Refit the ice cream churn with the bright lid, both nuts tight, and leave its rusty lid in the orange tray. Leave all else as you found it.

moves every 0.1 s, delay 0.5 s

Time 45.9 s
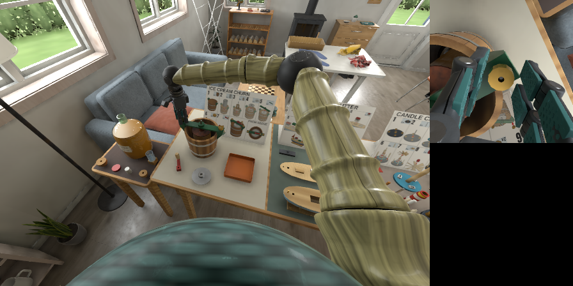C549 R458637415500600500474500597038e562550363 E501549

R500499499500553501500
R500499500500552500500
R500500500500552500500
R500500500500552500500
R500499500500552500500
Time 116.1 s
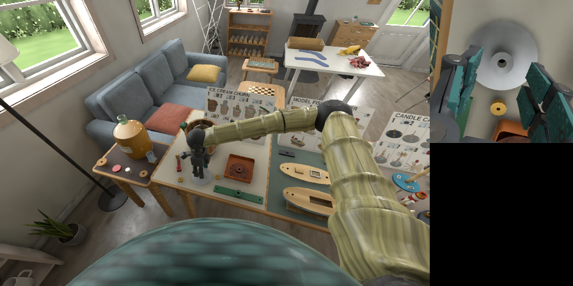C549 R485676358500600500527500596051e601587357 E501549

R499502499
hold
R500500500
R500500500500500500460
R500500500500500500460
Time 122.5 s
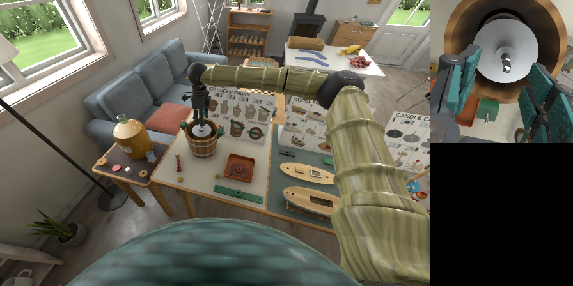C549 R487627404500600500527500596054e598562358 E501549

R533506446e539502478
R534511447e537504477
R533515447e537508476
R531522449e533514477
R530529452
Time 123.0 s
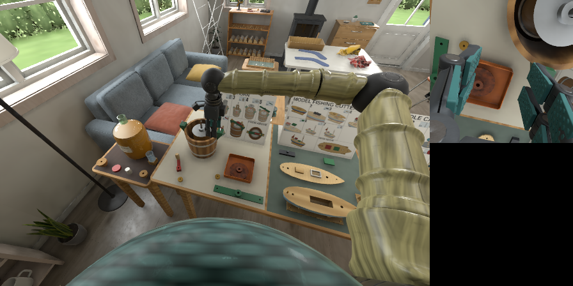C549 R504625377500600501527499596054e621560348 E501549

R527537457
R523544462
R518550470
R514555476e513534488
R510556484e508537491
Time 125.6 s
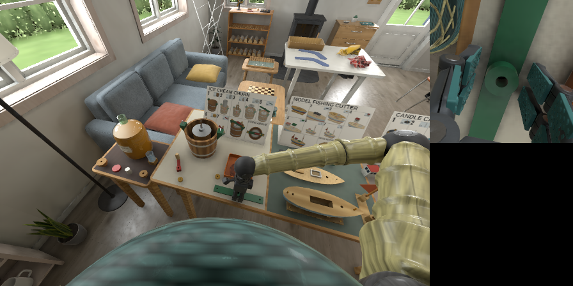C549 R532687333500600500527500596054e646594328 E501549

R500500500500500500460
R499500500500500500460
R499500500500500500462
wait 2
R500491500
R500480500
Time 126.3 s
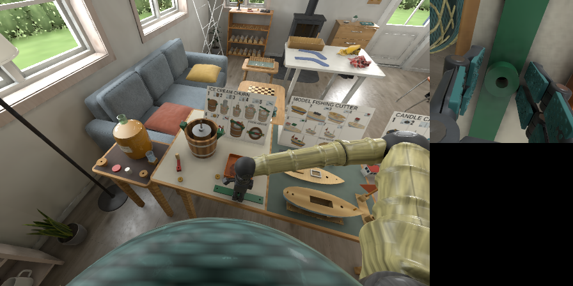C549 R532687333500600500527500596035e647594328 E501549

R499464501
R498450501e505474500
R496441505e502469502
R493438510e498467505
R489439517e492466509
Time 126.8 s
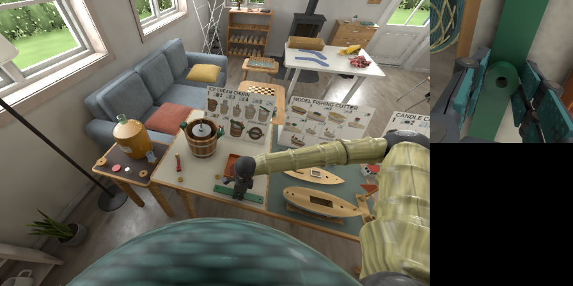C549 R532684333500600500527500596035e647592328 E501549

R484442523
R480447531e482470516
R476452538e476475519
R472460543e471478522
R469467547e469482523
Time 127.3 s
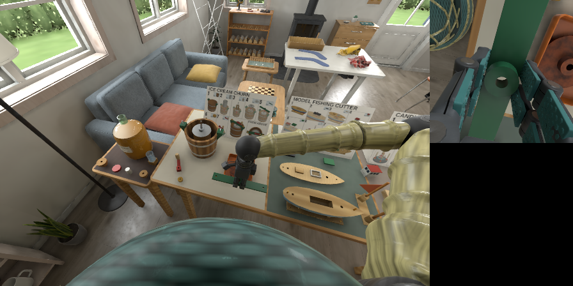C549 R529654338500600500527500596035e647575329 E501549

R468474550e467487523
R467480551e462492524
R466486553e462494523
R466490554e460496522
R466494554e458499521
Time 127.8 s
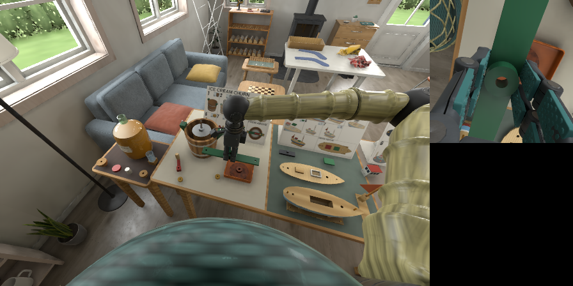C549 R516630358500600499527501596035e634562340 E501549

R466497554e456499520
R467501552e457502518
R469503548e458504516
R478507534e472506510
R489510518
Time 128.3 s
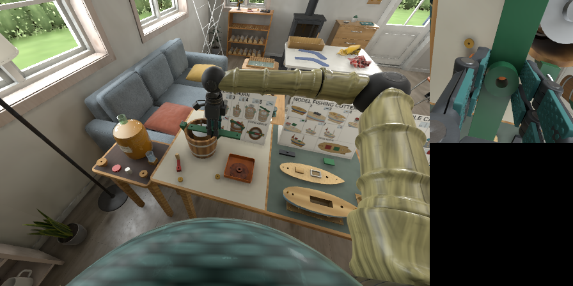C549 R498623387500600499527501596035e612559352 E501549

R497508506
hold
R500499500
hold
R500500500
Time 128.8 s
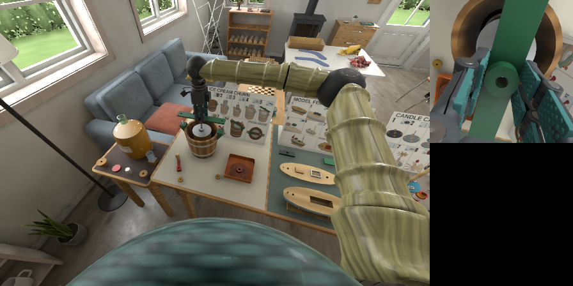C549 R485626407500600499527501596035e595562359 E501549

R500504500
R500509499
R500513499
R500515500
R500515500
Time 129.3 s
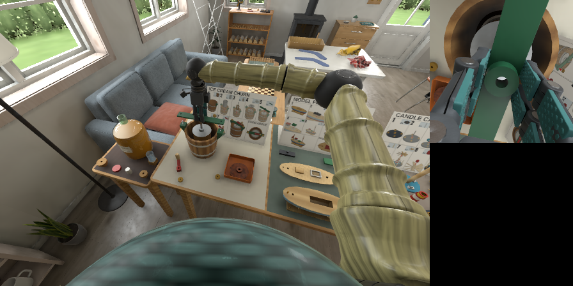C549 R485627408500600500527500596035e594562359 E501549

R500515499
R500515499
R500514500
R500512500
R500509499
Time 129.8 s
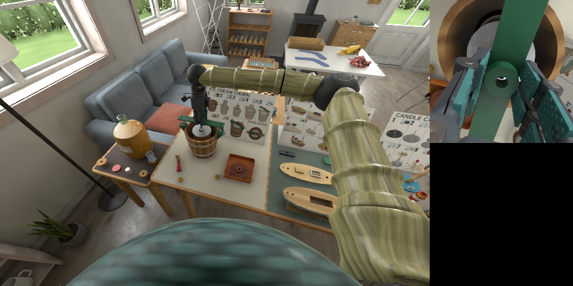C549 R485634408500600500527500596035e594566360 E501549

R500505499
hold
hold
R500501500500500500518
hold
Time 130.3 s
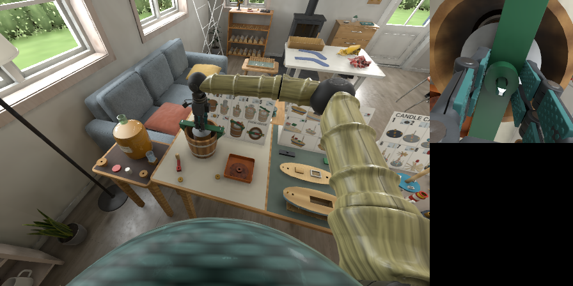C549 R485642408500600500527500596035e594569360 E501549

hold
hold
hold
hold
R499493500500500500491
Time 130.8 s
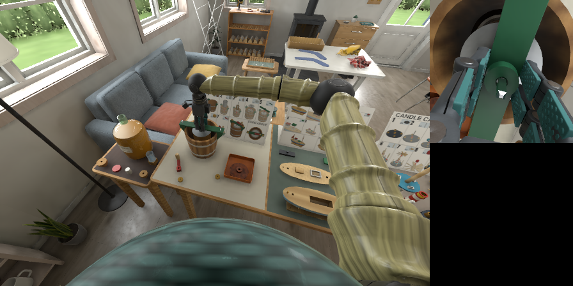C549 R485642408500600500527500596052e593569360 E501549

R499484500e500496500
R500471499
R501465496
R507467483500498500500
R514477467500496500500
R520491454500494500500
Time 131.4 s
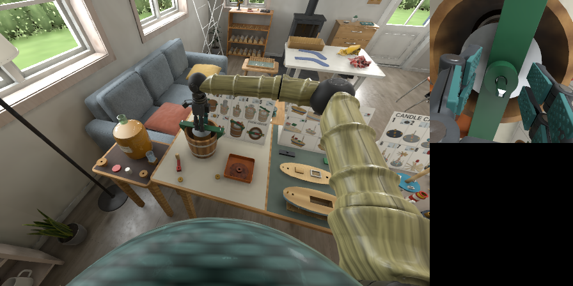C549 R485639408500600500527500596044e594569360 E501549

R522502448500493500500e534502487
R522512447499493499500e533508487
R521518449499493499500
R520526452499492500500
R519535455499492500500
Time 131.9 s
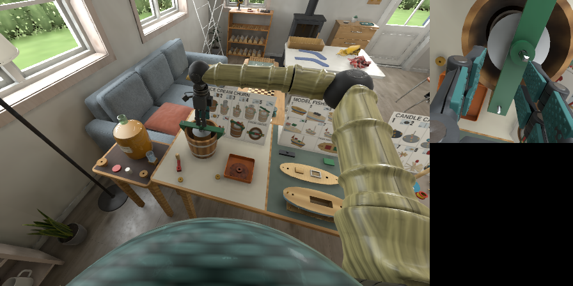C549 R490626396500600501522499598045e603561356 E501549

R516543462499492500500e519524491
R512548469499493500500e513528494
R509553477499493500500
R506554483499492500500e504529497
R504554488499493499500e499531499
